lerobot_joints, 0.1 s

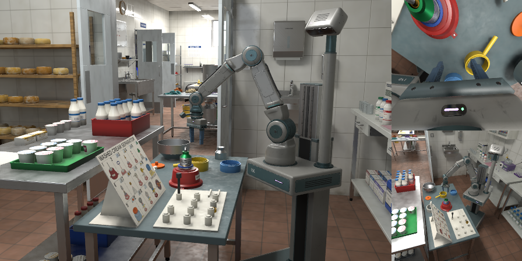R joints 65 19 21 115 -9 47 -52, 355 -318 190, 0 0 -100, 22 -97 0, 66. Torso joints 467. Base. Camera 1249 1442 609, -44 -88 -18, -89 45 0
{"j1.pos": 64.8, "j2.pos": 19.1, "j3.pos": 20.7, "j4.pos": 115.3, "j5.pos": -8.9, "j6.pos": 47.0, "j7.pos": -51.8, "grip.pos": 60, "t1.pos": 466.8, "forward.pos": 0.0, "left.pos": 0.0, "turn_left.pos": 0.0}

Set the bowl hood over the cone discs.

{"j1.pos": 70.0, "j2.pos": 19.9, "j3.pos": 18.4, "j4.pos": 115.2, "j5.pos": -9.0, "j6.pos": 46.4, "j7.pos": -58.2, "grip.pos": 60, "t1.pos": 466.8, "forward.pos": -0.1, "left.pos": 0.0, "turn_left.pos": 0.0}
